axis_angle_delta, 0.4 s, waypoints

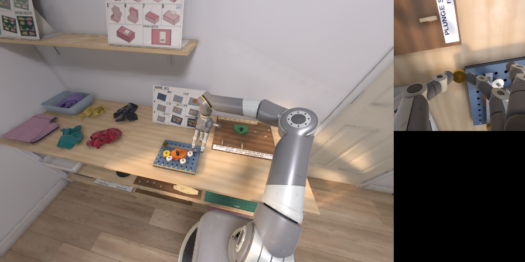R 587 248 94, -3 0 -100, -98 22 3, 23, tips 0 -24 176, 30 101 174, 0 22 178, -30 102 173. Base. Camera 18 174 758, 67 15 -72, 21 -98 0

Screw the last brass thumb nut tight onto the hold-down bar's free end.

position: -6.8 3.6 0.7; rotation: 0.01 0.01 1.00 23.5; gripper: 0.9; thumb: 0.0 0.6 -0.2; index: 0.0 0.0 0.0; middle: 0.0 -0.8 -0.3; ring: 0.0 -0.2 0.1
base: 0.0 0.0 0.0
